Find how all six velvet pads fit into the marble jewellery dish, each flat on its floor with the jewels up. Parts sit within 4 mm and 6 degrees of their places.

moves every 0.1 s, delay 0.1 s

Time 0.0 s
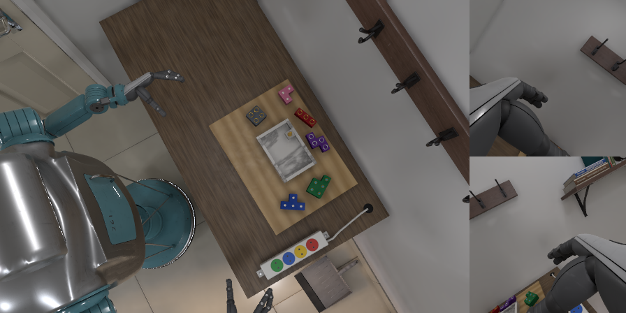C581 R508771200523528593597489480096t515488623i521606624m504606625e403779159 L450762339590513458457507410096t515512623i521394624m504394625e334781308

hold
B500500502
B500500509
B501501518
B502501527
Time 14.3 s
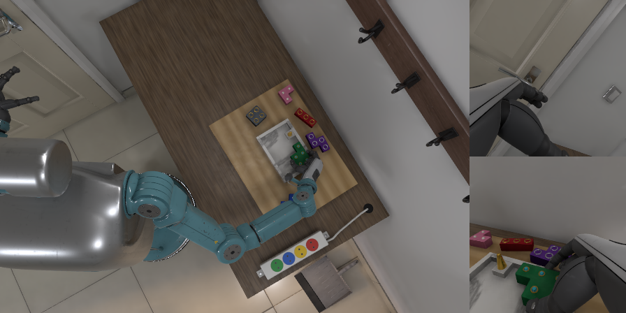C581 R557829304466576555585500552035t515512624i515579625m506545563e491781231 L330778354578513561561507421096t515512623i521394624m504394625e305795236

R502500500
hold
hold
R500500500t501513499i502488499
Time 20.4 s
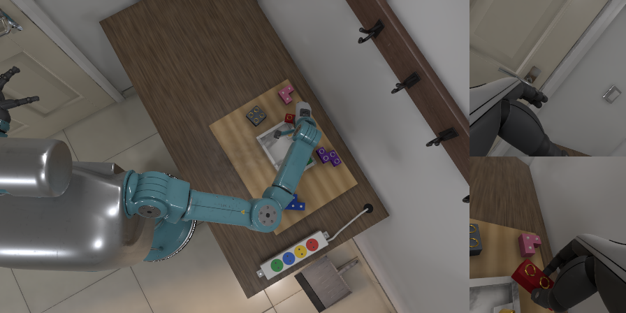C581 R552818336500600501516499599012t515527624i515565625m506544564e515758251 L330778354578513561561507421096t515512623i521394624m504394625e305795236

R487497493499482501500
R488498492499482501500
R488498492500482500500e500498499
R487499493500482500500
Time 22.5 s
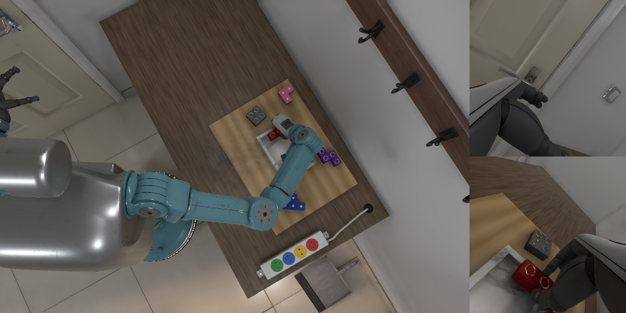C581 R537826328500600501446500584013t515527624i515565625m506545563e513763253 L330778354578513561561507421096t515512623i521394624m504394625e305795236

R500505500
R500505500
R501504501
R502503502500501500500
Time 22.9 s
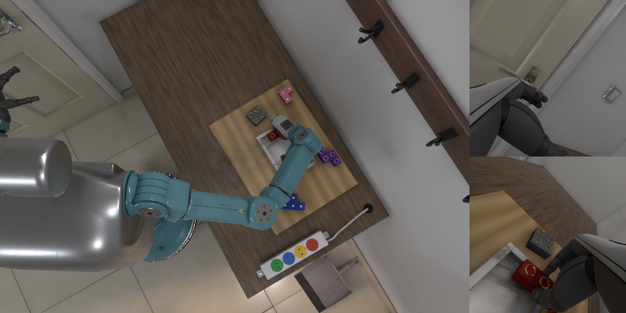C581 R537828328500600501446500584013t515527624i515565625m506545563e513764253 L330778354578513561561507421096t515512623i521394624m504394625e305795236

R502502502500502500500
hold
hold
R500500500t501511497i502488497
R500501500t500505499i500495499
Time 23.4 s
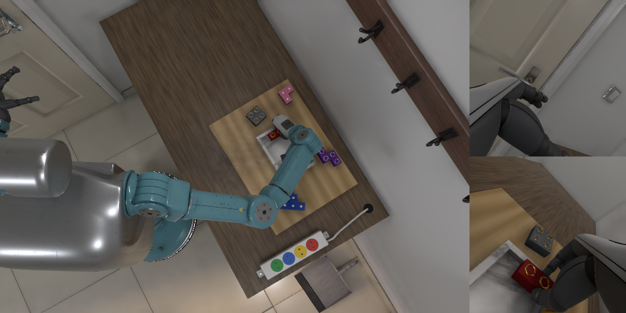C581 R538829328500600501447500585013t515527624i515565625m506545563e513764254 L330778354578513561561507421096t515512623i521394624m504394625e305795236

Rt500499500i500501500
R500499500
R501494499t500499500i500502500
R501489495500501501500t500498500i500502500
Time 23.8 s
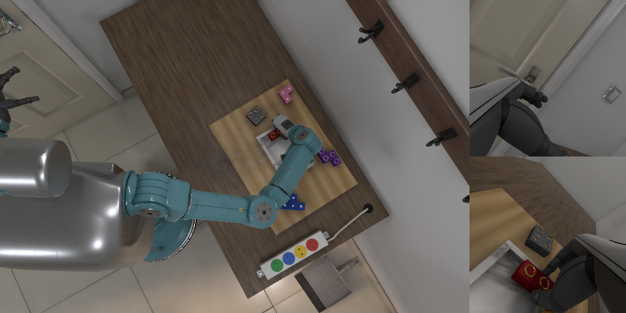C581 R538829328500600501447500585015t515526624i515567626m506545563e513765254 L330778354578513561561507421096t515512623i521394624m504394625e305795236

R503486482499505502500t500496500i500504500
R506486468498509503500t500491500i500509500m500499505
R509489456497512504500t500486500i500514500m500498507e494494464
R511492449497514505500t500484500i500516500m500499507e490496462
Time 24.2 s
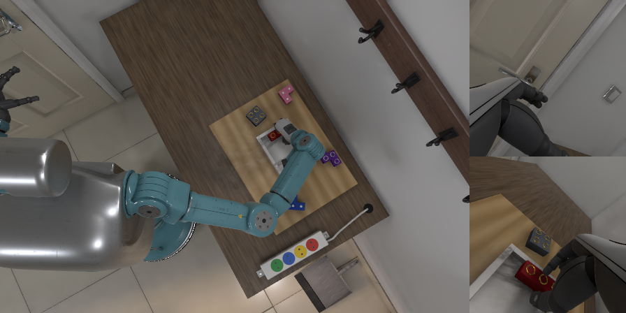C581 R539824321498600500453499588022t515521624i515572626m506544564e512762247 L330778354578513561561507421096t515512623i521394624m504394625e305795236

R512495446498515506500m500500506e486499463
R511496445498515506500i500506500e484500466
R511498445498515506500m500500503e484499470
R511500446498515506500e483499473
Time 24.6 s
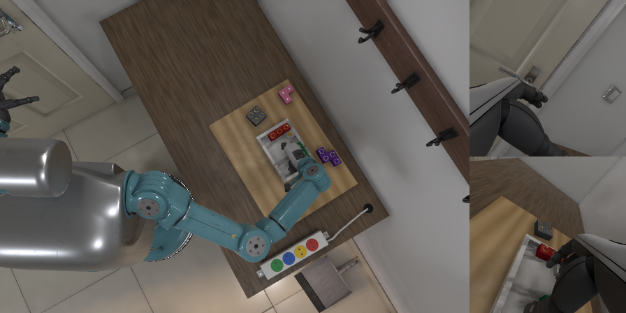C581 R544821299489599498473499596044t515506624i515587626m506543573e507762231 L330778354578513561561507421096t515512623i521394624m504394625e305795236

R511502445498515506500e485499477
R511504446499515506500e487499481
R510508452500514505500e491501487
R508512460499511504500
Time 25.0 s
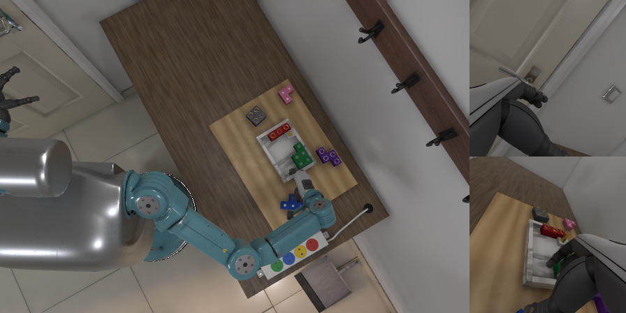C581 R548821275480598500496499600045t515505624i515588626m506543574e500761221 L330778354578513561561507421096t515512623i521394624m504394625e305795236

R505513476499507503500
R503512490
R501508498
hold
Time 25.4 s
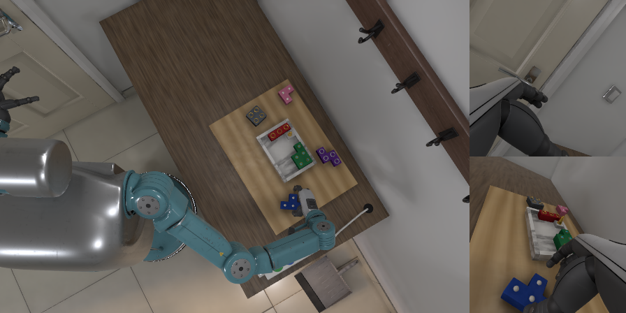C581 R550826264476597502507500600045t515505624i515588626m506543574e498763219 L330778354578513561561507421096t515512623i521394624m504394625e305795236

hold
hold
R499504500t500502500
R499509499t500506500i500496500m500500499
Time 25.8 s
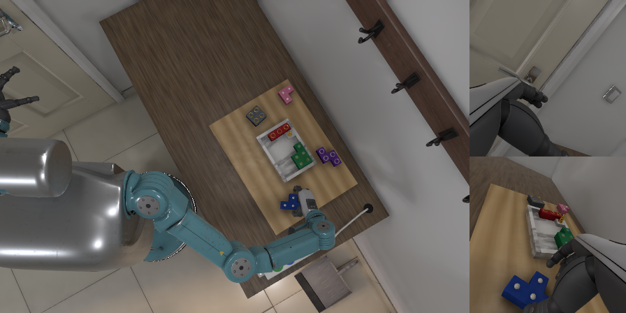C581 R550827264476597502507500600045t515505624i515588626m506543574e498763220 L330778354578513561561507421096t515512623i521394624m504394625e305795236

R500511499t500502500i500499500m500501500
R500511500t500503500i500498500
R500508501t500499500i500501500m500500501
R500506500
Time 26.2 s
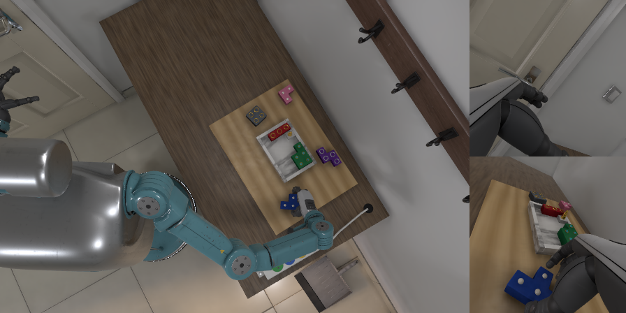C581 R550831264476597502507500600041t515509624i515586626m506544574e498765221 L330778354578513561561507421096t515512623i521394624m504394625e305795236

Rt500498500
hold
hold
Rt500505500i500496500
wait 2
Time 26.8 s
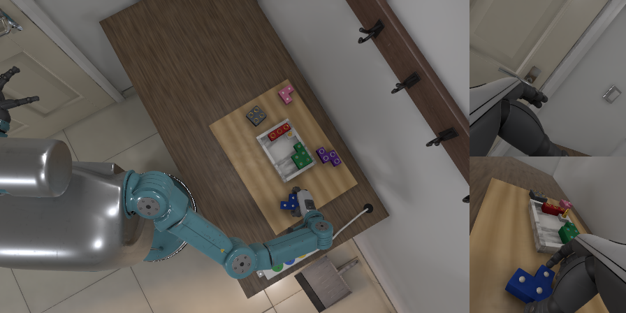C581 R550833264476597502507500600041t515508624i515586626m506544575e499766222 L330778354578513561561507421096t515512623i521394624m504394625e305795236

Rt500504500i500496500
Ri500496500
Rt500499500i500500499
Rt500504500i500496500m500500499
Rt501510499i501491499m500500497
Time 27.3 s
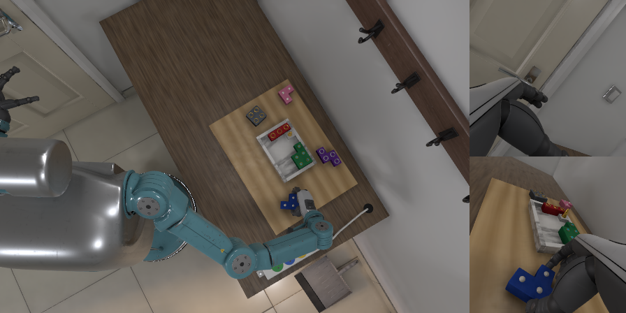C581 R550833264476597501507500600036t515512624i515582625m506544575e499765222 L330778354578513561561507421096t515512623i521394624m504394625e305795236

Rt501513499i501487499
Rm500500497
R500497501t501514498i501486498m500500497
R500492501m500500497
R500486505500502500500m500500497
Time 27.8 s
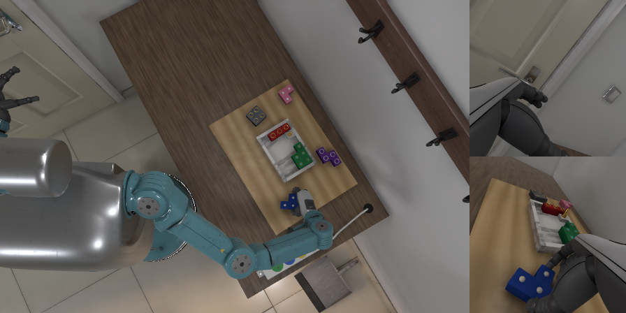C581 R550832264476597502507500600034t515514624i515580625m506544571e499765222 L330778354578513561561507421096t515512623i521394624m504394625e305795236

R500479512500507500500m500500497
R499477521500511500500
R498481528500514500500i501487499m500500497e491504493
R499485532501517500500
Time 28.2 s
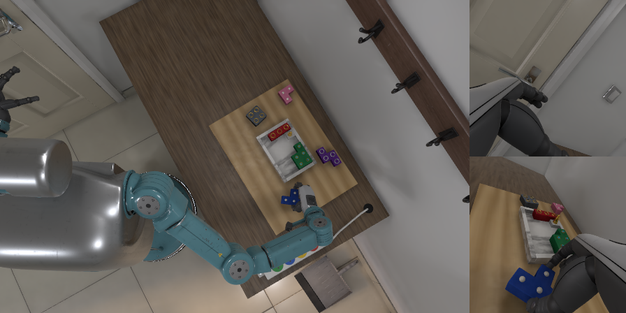C581 R550824269476597503516500599033t515514624i515580625m507544567e497763218 L330778354578513561561507421096t515512623i521394624m504394625e305795236

R499489533501518500500m500500497
R499491533500517500500
R499493533500517500500
R499494534501517500500i501486498m500501499
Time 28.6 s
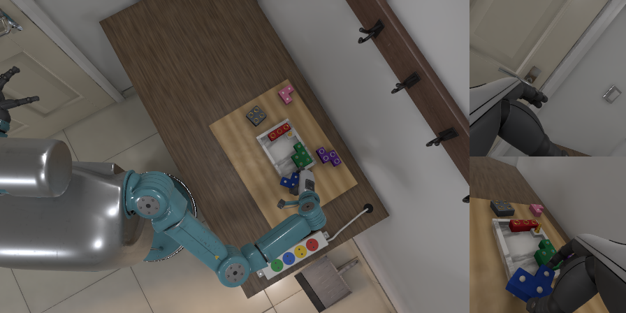C581 R550819283478597509539500592033t515514624i515581625m507544564e494765216 L330778354578513561561507421096t515512623i521394624m504394625e305795236

R498495533501518500500e500508506
R498495533501518500500e500513511
R499497533500518501500e503511513
R499498533500517501500
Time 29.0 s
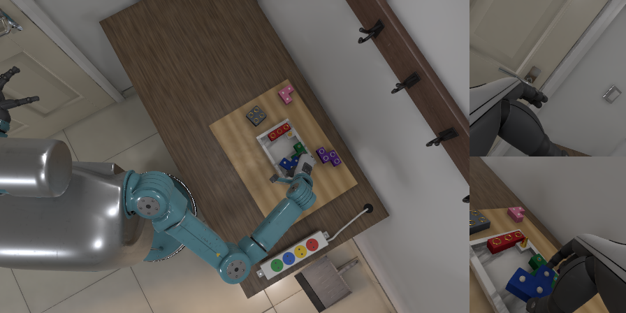C581 R549817297481597515561500579034t515514624i515580625m507545563e495767219 L330778354578513561561507421096t515512623i521394624m504394625e305795236

R498500533500517500500
R498502532500517500500
R499506529500515500500
R500509521500511500500
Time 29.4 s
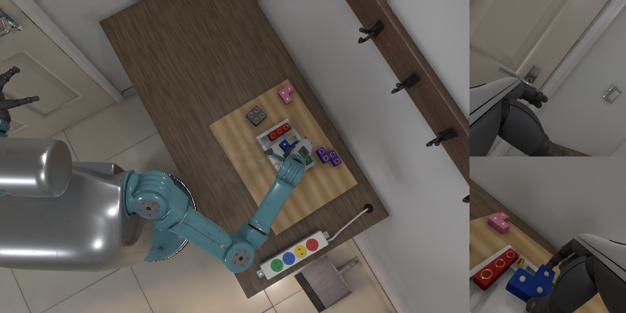C581 R549817310484597518577500564034t515514624i515580625m507545563e497772226 L330778354578513561561507421096t515512623i521394624m504394625e305795236

R500511511501506499500
R499509503
hold
R500501500
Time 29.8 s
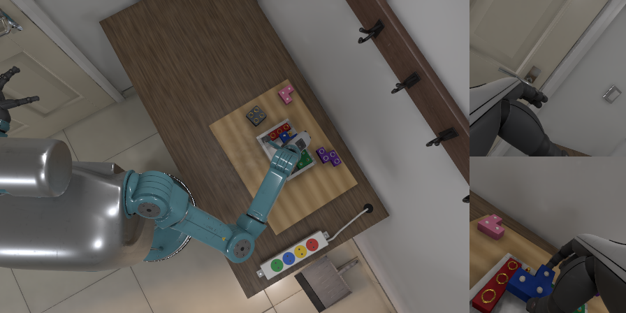C581 R549821317488597521585500553034t515514624i515580625m507545563e497776231 L330778354578513561561507421096t515512623i521394624m504394625e305795236

hold
hold
R500501500
R500503500
R500505500500499501500
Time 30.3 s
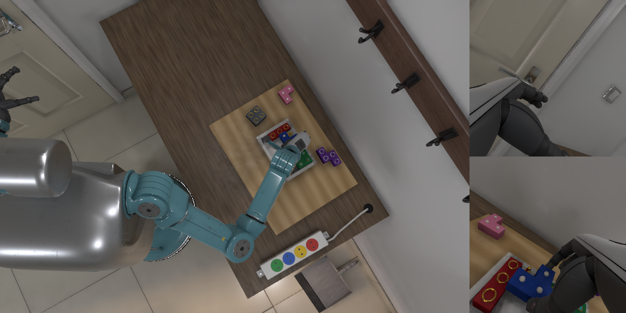C581 R549821317488597521585499553034t515514624i515580625m507545563e497776231 L330778354578513561561507421096t515512623i521394624m504394625e305795236

R501505500
R500504500
R500505500
R500506500
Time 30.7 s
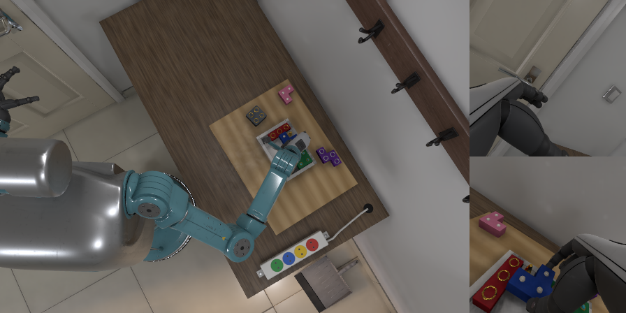C581 R549823317487597521584500554034t515514624i515580625m507545563e497776232 L330778354578513561561507421096t515512623i521394624m504394625e305795236

R500506500
R500505499
R500505499
R500505500
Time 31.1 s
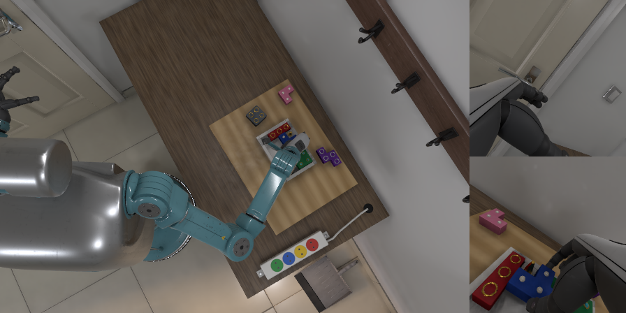C581 R549826317487597521584500554034t515514624i515580625m507545563e496777232 L330778354578513561561507421096t515512623i521394624m504394625e305795236

R500506500
R500505500
R501503501
R502502502500501500500
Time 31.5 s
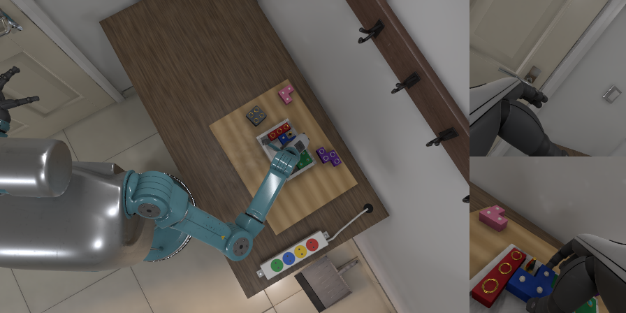C581 R549828317487597521584500554034t515514624i515580625m507545563e496778232 L330778354578513561561507421096t515512623i521394624m504394625e305795236

hold
R501500500
hold
hold
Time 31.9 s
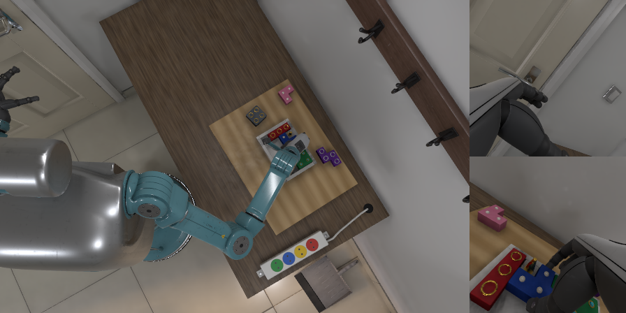C581 R549829318487597521585500553034t515514624i515580625m507545563e496778233 L330778354578513561561507421096t515512623i521394624m504394625e305795236

Rt500510499i501491499
R500501500t500503500i500497500
Rt500499500i500501500
R500499500t500499500i500501500
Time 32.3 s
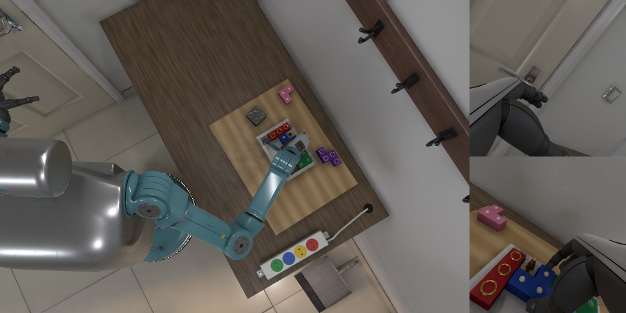C581 R549829318487597521585500553035t515513624i515581625m507545563e496778233 L330778354578513561561507421096t515512623i521394624m504394625e305795236

R500494500t500498500i500502500
R499487500500501500500t500498500i500502500
R497478503501504501500t500494500i500506500m500499502
R493473505503508502500m500499506
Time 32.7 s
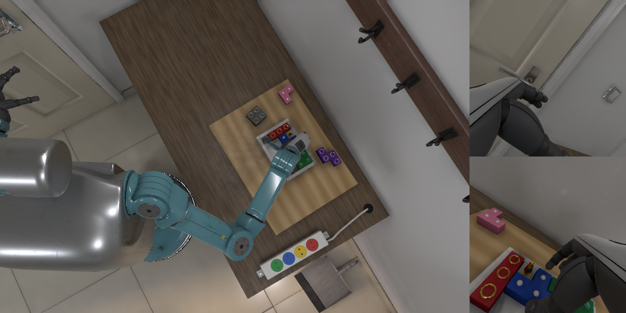C581 R549826318487597521585500552038t515511624i515583625m507545563e496777233 L330778354578513561561507421096t515512623i521394624m504394625e305795236

R489477508505513502500m500498507
R487486509506516503500m500499507
R485493510507517503500m500500505
R485497510508518502500m500501504
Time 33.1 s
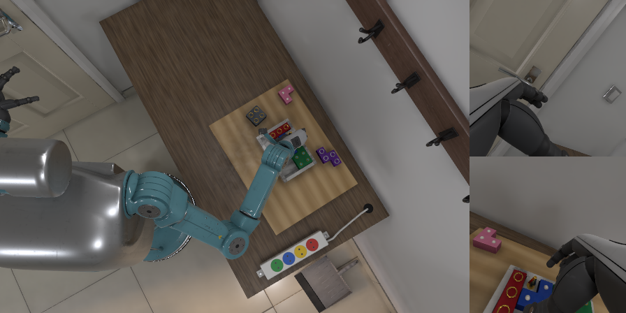C581 R545817321488594531594500534045t515505624i515588625m507543571e493781233 L330778354578513561561507421096t515512623i521394624m504394625e305795236

R485499511508518502500
R484501511507517502500
R484502511507517501500
R484503510508517500500e476519515
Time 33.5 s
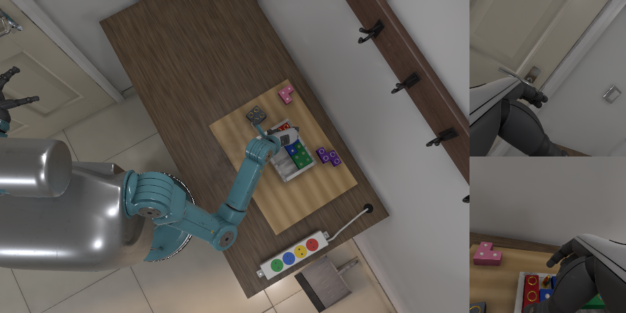C581 R538816326496590543600500509046t515505624i515588625m507544574e484790239 L330778354578513561561507421096t515512623i521394624m504394625e305795236

R484504510508518500500
R484504511507518499500
R484505511507517499500
R484506511507517498500e476511517
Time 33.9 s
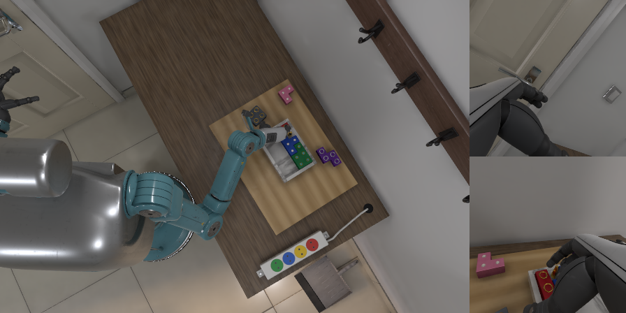C581 R532817331509584553598500482046t515505624i515588625m506544574e473798246 L330778354578513561561507421096t515512623i521394624m504394625e305795236

R484507511507517498500e486506512
R484506511507518497500e494503511
R484507511507518497500e497503512
R484508512507517496500e498503515
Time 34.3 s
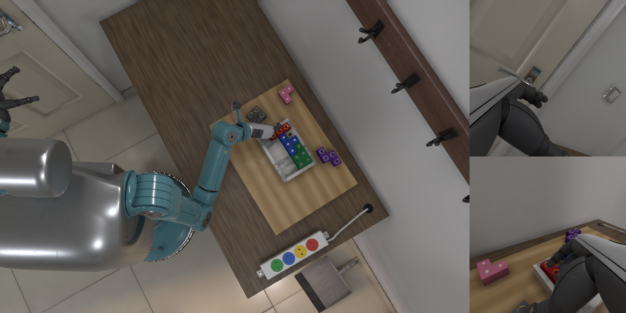C581 R526820336527578557591500458046t515505624i515588625m506544574e466802252 L330778354578513561561507421096t515512623i521394624m504394625e305795236

R484509512507517496500e496503519
R484509512506517496500e494503522
R485510511505516496500e495502522
R487510510505514496500e498501520
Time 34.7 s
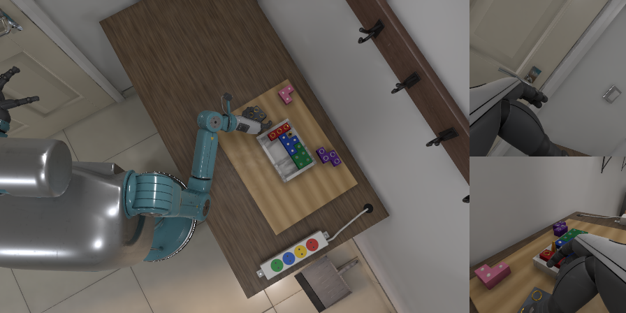C581 R520823340543571555579500439046t515505624i515588625m506544574e464803260 L330778354578513561561507421096t515512623i521394624m504394625e305795236

R492510506503509498500e501500514
R496509503502505499500e502499507
R498505501e502499503
R499502500
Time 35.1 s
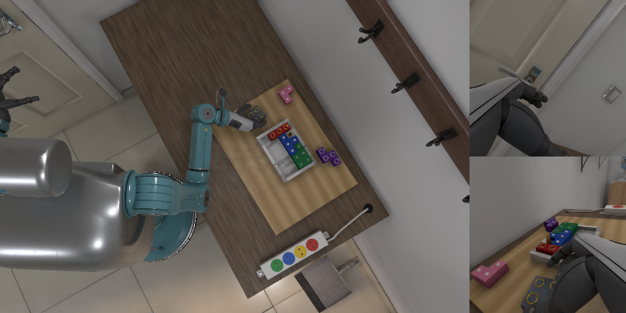C581 R517827343554566552569500428046t515505624i515588625m506544574e464803266 L330778354578513561561507421096t515512623i521394624m504394625e305795236

hold
hold
R500505500t500501500i500499500
R500509500t500505500i500495500
R500512500t500502500i500498500
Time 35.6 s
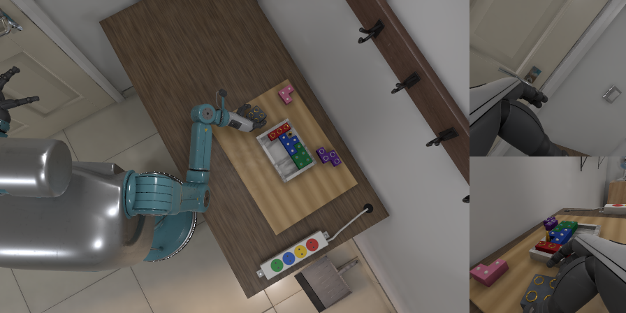C581 R517828343554566552569500428045t515506624i515588625m506544574e464803266 L330778354578513561561507421096t515512623i521394624m504394625e305795236

R500511500
R500509500
R500506500
hold
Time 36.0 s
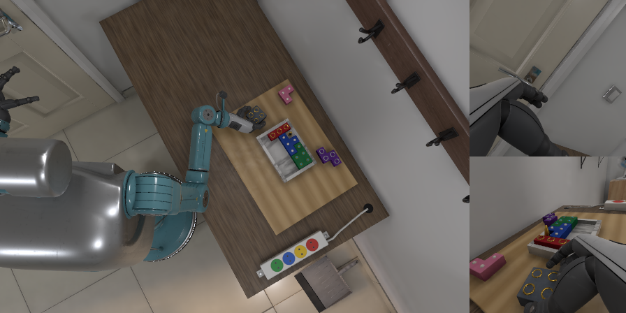C581 R517833343554566552569500428042t515508624i515586625m506544574e463803266 L330778354578513561561507421096t515512623i521394624m504394625e305795236

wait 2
Rt500505500i500495500
hold
Ri500495500
Rt500504500i500495500
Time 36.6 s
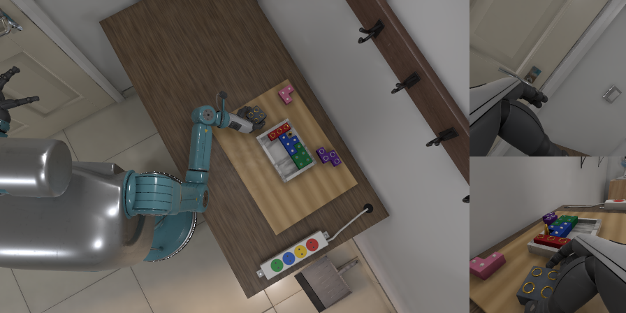C581 R517833343554566552569500428037t515511624i515582625m506544574e463803266 L330778354578513561561507421096t515512623i521394624m504394625e305795236

Rt500501500i500498500
Rt500506500i500493500m500500499
Rt501512499i501489499m500500497
Rt501513499i501488499
R500498500t501515498i501486498m500500497
R500493500m500500497
R502484496500501500500m500500497
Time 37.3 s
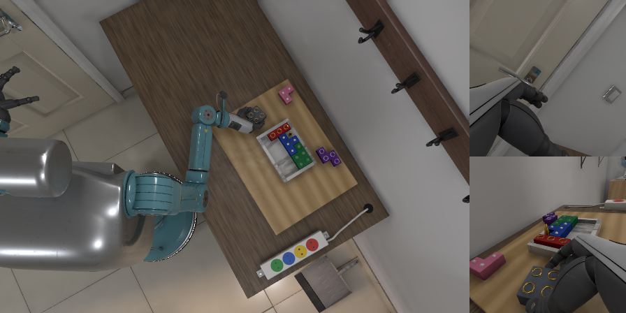C581 R517833343554566552569500428034t515513624i515580625m507544571e463803266 L330778354578513561561507421096t515512623i521394624m504394625e305795236

R506475490m500500497
R512473480500502500500e511497486
R518477469500504500500m500500497e513496478
R523484460500505500500
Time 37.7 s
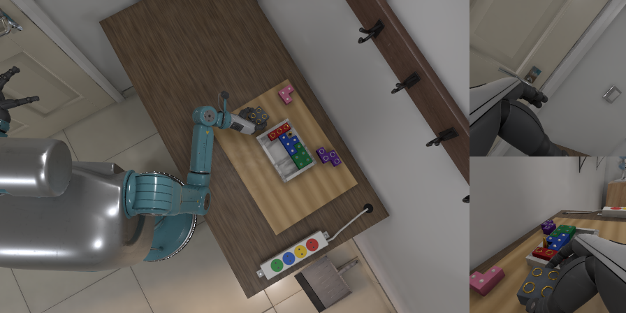C581 R519824339555566551568500427034t515513624i515580625m507544567e465803263 L330778354578513561561507421096t515512623i521394624m504394625e305795236

R525489457500506500500m500500497
R525493457500506500500
R525496457500505500500e506492469
R526498456499505499500i502486498m500501499e506490468
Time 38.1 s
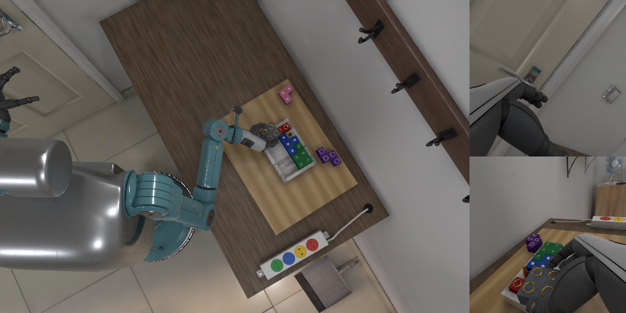C581 R528819324558566547563501422034t515513624i515580625m507544564e468801250 L330778354578513561561507421096t515512623i521394624m504394625e305795236

R526500456499506499500e504490470
R523502459500506500500e501491474
R521505464500505500500e499492477
R516507472500504500500e498494484
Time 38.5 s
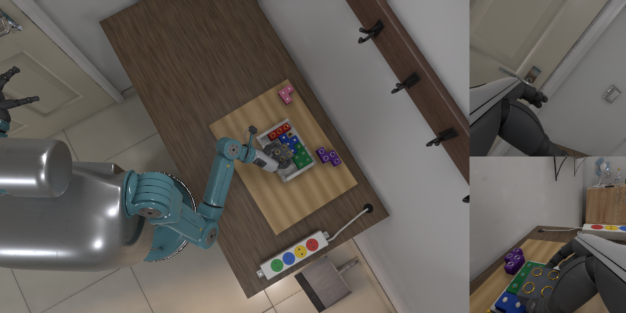C581 R540818303562567542556500417034t515513624i515579625m507545563e470797237 L330778354578513561561507421096t515512623i521394624m504394625e305795236

R509509484
R503507493
hold
hold
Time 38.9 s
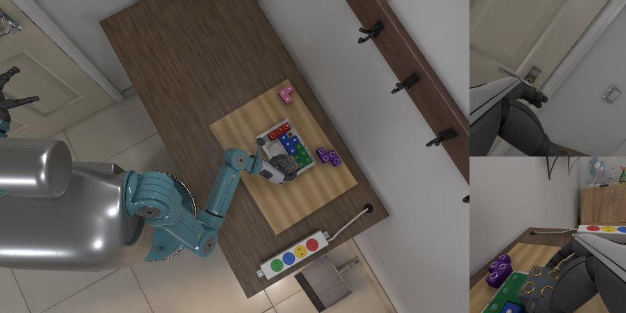C581 R545822295563567540553501415034t515513624i515579625m507545563e469795233 L330778354578513561561507421096t515512623i521394624m504394625e305795236

hold
R500501501
R500504500
R500505500
R500505500
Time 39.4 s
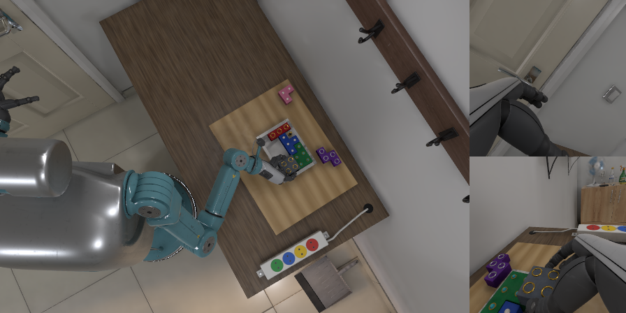C581 R545822295563567540553500415034t515513624i515579625m507545563e469795233 L330778354578513561561507421096t515512623i521394624m504394625e305795236

R500504500
R500504500
R500505500
R500505500
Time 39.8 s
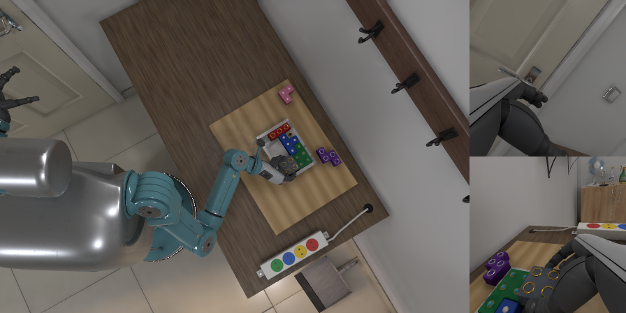C581 R545825295563566540553500415034t515513624i515579625m507545563e468795233 L330778354578513561561507421096t515512623i521394624m504394625e305795236

R500505500
R500505500
R500505500
R500504500
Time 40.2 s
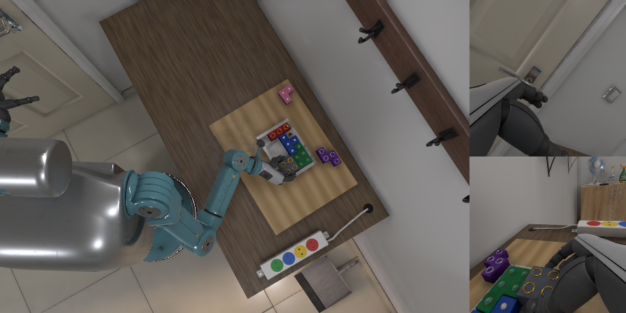C581 R545827295563566540553500415034t515513624i515579625m507545563e468796233 L330778354578513561561507421096t515512623i521394624m504394625e305795236

R500504500
R500504500
R500504499
R500503498500501500500
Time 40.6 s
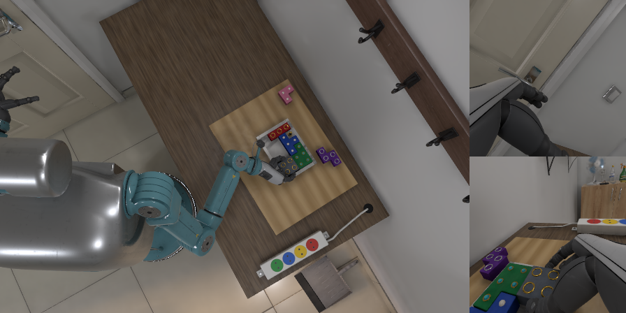C581 R545828295563567540553501415034t515513624i515579625m507545563e467796234 L330778354578513561561507421096t515512623i521394624m504394625e305795236

R501501497
hold
hold
hold
R500501500t500508499i500492499
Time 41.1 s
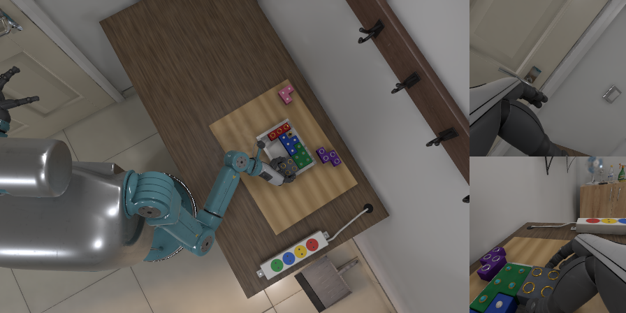C581 R545829294563567539552501415034t515513624i515579625m507545563e467796234 L330778354578513561561507421096t515512623i521394624m504394625e305795236

Rt500501500i500499500e502498499
Rt500499500i500501500
R500499500t500499500i500502500
R500495500t500498500i500502500
